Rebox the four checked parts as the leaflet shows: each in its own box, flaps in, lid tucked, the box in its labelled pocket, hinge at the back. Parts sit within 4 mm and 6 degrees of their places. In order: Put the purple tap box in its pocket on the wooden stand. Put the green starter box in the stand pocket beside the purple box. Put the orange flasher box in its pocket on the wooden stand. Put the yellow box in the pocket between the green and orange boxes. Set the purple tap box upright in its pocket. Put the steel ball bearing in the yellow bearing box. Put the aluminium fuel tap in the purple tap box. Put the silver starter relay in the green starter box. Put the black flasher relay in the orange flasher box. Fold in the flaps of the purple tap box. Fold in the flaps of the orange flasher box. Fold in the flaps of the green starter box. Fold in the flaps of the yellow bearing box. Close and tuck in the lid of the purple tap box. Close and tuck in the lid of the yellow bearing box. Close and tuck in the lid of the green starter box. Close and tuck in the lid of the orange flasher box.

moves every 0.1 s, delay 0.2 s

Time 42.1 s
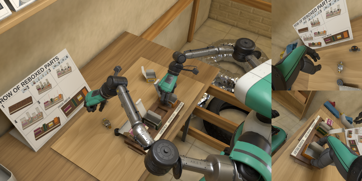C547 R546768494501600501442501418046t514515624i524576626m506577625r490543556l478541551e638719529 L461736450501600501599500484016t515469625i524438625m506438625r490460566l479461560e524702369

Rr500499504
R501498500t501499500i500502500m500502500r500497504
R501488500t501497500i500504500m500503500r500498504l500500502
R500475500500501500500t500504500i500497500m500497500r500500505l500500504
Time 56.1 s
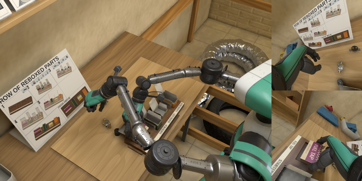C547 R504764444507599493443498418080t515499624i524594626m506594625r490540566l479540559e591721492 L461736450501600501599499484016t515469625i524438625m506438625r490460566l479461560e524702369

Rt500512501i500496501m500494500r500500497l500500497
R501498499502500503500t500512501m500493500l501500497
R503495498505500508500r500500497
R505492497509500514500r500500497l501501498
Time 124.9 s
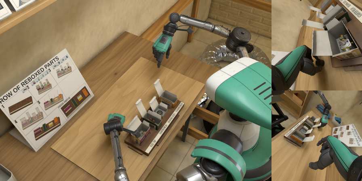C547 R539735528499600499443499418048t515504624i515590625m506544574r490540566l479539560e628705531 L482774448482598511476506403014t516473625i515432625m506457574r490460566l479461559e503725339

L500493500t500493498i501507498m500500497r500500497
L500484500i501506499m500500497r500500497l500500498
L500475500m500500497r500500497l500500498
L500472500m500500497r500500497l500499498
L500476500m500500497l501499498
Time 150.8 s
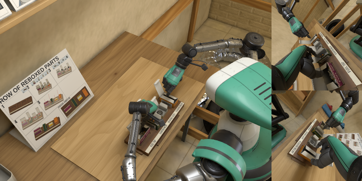C547 R548754495485598509444499417037t515511625i515583625m506544574r490540566l478539559e647712531 L521754453487599509443500418043t515493624i514414626m506456574r490460566l479461559e499720349

Ri500506500 L507501509
hold
L500500499
hold
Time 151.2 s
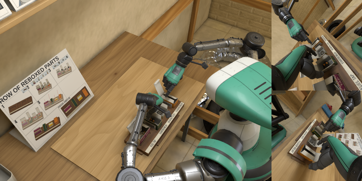C547 R548753495485598509444499417055t515499624i515595625m506544574r490540566l478539559e647712531 L525754459487599509443500418043t515493624i514413626m506456574r490460566l479461559e498719355

hold
L500507500
L500514501
L500518501
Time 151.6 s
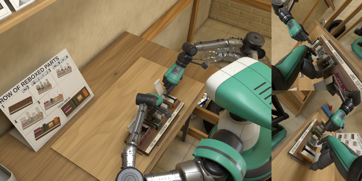C547 R548753495485598509444499417056t515499624i515595626m506544574r490540566l478539559e647712531 L525755459487599509443500418043t515493624i514413626m506456574r490460566l479461559e498720355

L501516501
L500513500
L500510500t500496500i500501500
L500505499t500490500i500507500
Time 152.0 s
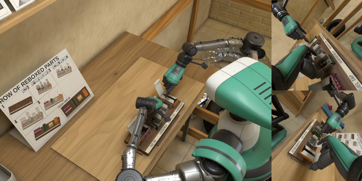C547 R548753495485598509444499417056t515499624i515595626m506544574r490540566l478539559e647712531 L525761459487599509443500418043t515493624i514413626m506456574r490460566l479461559e498723354

L500501499t500487500i500510500
L500498499t500489500i500510500
Lt501491500i501512500
L500498500t501492500i501514500
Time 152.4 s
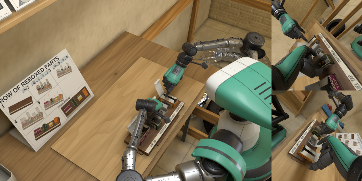C547 R548753495485598509444499417056t515499624i515595626m506544574r490540566l478539559e647712531 L525763459487599509443500418027t515481624i514423626m506456574r490460566l479461559e498723354

L500499500t501491500i501514500
Lt500490500i500507500
Lt500496500i500503499
Lt500497499i501508498m500500499r500500499
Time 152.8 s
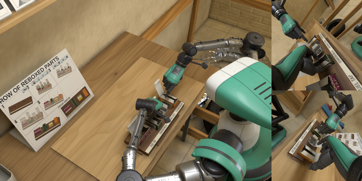C547 R548753495485598509444499417056t515499624i515595626m506544574r490540566l478539559e647712531 L525762459487599509443500418008t515470625i516438626m506456574r490460566l479461559e498723354

Lt500499500i500503500m500500501
Lt500499500
Lt500494499i500503499m500500499r500500499l500500499
L500501500t500499500i500500499m499500500r500500501l500501500
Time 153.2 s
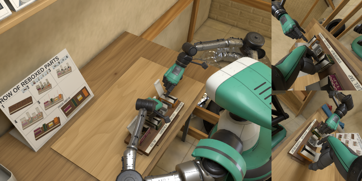C547 R548753495485598509444499417056t515499624i515595626m506544574r490540566l478539559e647712531 L525762459487599509443500418004t516468624i516442626m507456574r490460565l479461559e498723354

L500503500t500497499i501503499m500500499r499500500
L500504500t499500501i499497501m500500501r500500501
L500504500t500498500i499500500l501500500
L500503500t500495499i500504499m500500497r500500497l501499498
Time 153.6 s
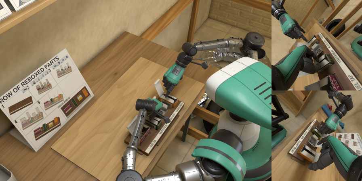C547 R548753495485598509444499417056t515499624i515595626m506544574r490540566l478539559e647712531 L525763459487599509443500418000t515465624i516444625m506456574r490460566l478461559e498723354

L501502499
Lt500498499i500502499m500500497l500500497
Li500498500m500500497r500500497l500500498
L500500500t500502501i500497501r500499498l500499498
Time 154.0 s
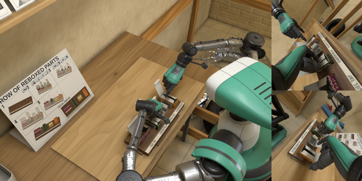C547 R548753495485598509444499417056t515499624i515595626m506544574r490540566l478539559e647712531 L525764459487599509443500418000t515461623i517447624m506456571r490460563l479461557e498724354

Lm500500499r500499499l500499500
Lt500499500i500501500
Lt500499500i499499501
Lt500501500
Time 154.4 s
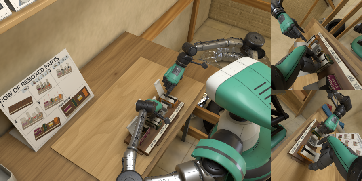C547 R548753495485598509444499417056t515499624i515595626m506544574r490540566l478539559e647712531 L525764459487599509443500418000t515462624i517446624m506456569r490459561l479460556e498724354

Li500497501
Lm500500501r500500501
Lt500502501m500500502r500500502l501501501
Li499497501
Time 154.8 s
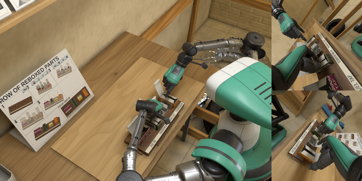C547 R548753495485598509444499417056t515499624i515595626m506544574r490540566l478539559e647712531 L525764459487599509443500418000t515462624i517446624m506456569r490459562l478460556e498724354

Lm500500502l500501501
Lt500502500i499497501r500500501l500500501
hold
Ll500500501
Lm500500501r500500501
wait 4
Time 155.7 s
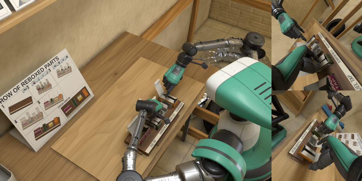C547 R548753495485598509444499417056t515499624i515595626m506544574r490540566l478539559e647712531 L525764459487599509443500418000t515464624i516445625m506456573r490459565l478461558e498724354

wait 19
L500499500t500498500i500499500
L500490500t500497500i500501500m500500499r500500499l501500499
R499500498 L498479500500499499500t500497499m500500497r500500498l501499498e500489502
R493502489 L491469498498499497500t500502501i500497501m500500502r500500502l500500501
R486504477 L481465495496500494500t500503501m500500502r500500502
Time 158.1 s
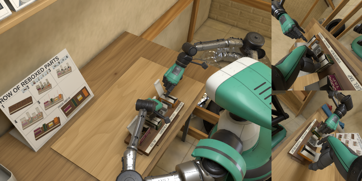C547 R548753495485598509443499418056t515499624i515595626m506544574r490540566l478539559e647712531 L524760459487599509444500417000t515461624i516445625m506456572r490459564l479461557e498722354

R477507463 L463468489493501490500
R472507456500501500500e458487502 L447474484492500487500m500500501
R475509462e462489500 L437484481490500485500
R483509474e473492498 L438494481490500485500
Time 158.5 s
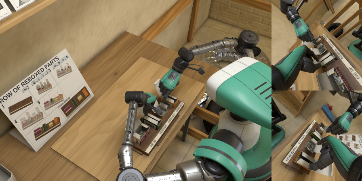C547 R540756483486599509443500418056t515499624i515595626m506544574r490540566l478539559e635709532 L512748455499600501444500417000t515464625i516442626m506456574r490459566l478461559e498719354

R492507487 L454505486491501488500
R498502496500500501500 L472510491494500492500
L488510496496500496500
hold
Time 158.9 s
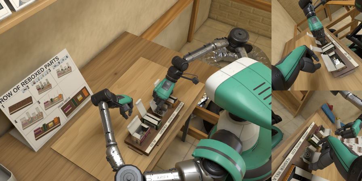C547 R535758476486598510443500418056t515499624i515595626m506544574r490540566l478539559e627706532 L493748449516598490443501418000t515464625i516442626m506456574r490459566l478461559e497721359

hold
hold
hold
R499507500
R499514500500499500500
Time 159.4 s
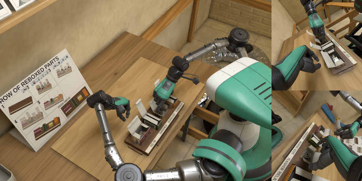C547 R536758476485598510443500418056t515499624i515595626m506544574r490540566l478539559e628707532 L492749448518598489444501417000t515464625i516442626m506456574r490459566l478461559e497721360

R499517500
R500516500
R500513499
R501510499t500502500i500498500
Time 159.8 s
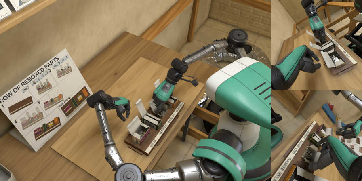C547 R535763476485598510444500417056t515499624i515595626m506544574r490540566l478539559e627709532 L492749448517598489444500417000t515464625i516442626m506456574r490459566l478461559e497721360

Rt500508500i500493500
Rt500512500i500489500
R500498500t500511500i500489500
Rt500511500i500489500
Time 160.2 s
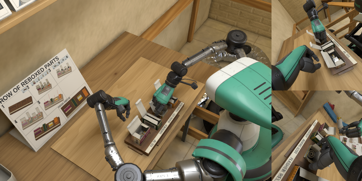C547 R535767475485598510444500417048t515504625i515590626m506544574r490540566l478539559e626710532 L492749448517598489444500417000t515464625i516442626m506456574r490459566l478461559e497721360

Rt500510500i500489500
Rt500509500i500488500
Rt500509500i500494500
Rt500499500
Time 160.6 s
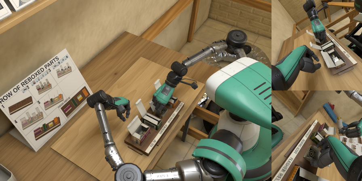C547 R535766476485598510444500417027t515517625i515575626m506544574r490540566l478539559e626710532 L492749448517598489444501417000t515464625i516442626m506456574r490459566l478461559e497721360

Rt501504499i501492499m500500499r500500499l501500499
R500500500t500501500i500497500m500499500r500500501l501500500
R500502500t500503499i500497499r500500501
R500504500t500507499i500494499m500500499r500500498l500501499
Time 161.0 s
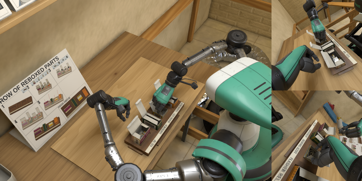C547 R535766476485598510444500417018t515522624i515568625m506544573r490540566l479539559e626710532 L492749448517598489444501417000t515464625i516442626m506456574r490459566l478461559e497721360

R500505500t500504500i500498500m500500501r500500499l500500501
R500505500l500500501
Rt500498500i500501500m500500501r500500501
Rt500503499i500495499m500500499r500500499l500500499
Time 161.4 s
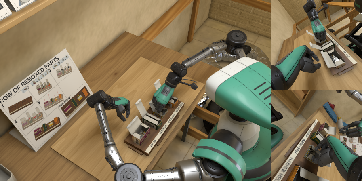C547 R535768476485598510444500417011t515527624i515564625m506543574r490540565l479539559e626710532 L492749448517598489444500417000t515464625i516442626m506456574r490459566l478461559e497721360

Rt501505499i501493498m500500497r500500497l501500497
Rm500500497
Rm500500497r500500497l501500497
Rt500500501i500501501m500500497r500500497
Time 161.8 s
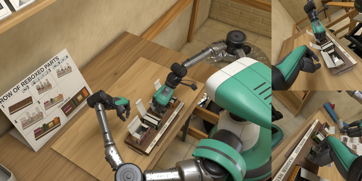C547 R535769476485598510444500417006t515530623i516559624m507543572r490540563l479539558e626710532 L492749448517598489444501417000t515464625i516442626m506456574r490459566l478461559e497721360

Rt499497501i498507502m500500503r500500504l500500503
Rt499500500i499502501m500500503r500500504l500500503
Rt500502500m500500501r500501501l500501501
Rm500500498r500501498l500500498
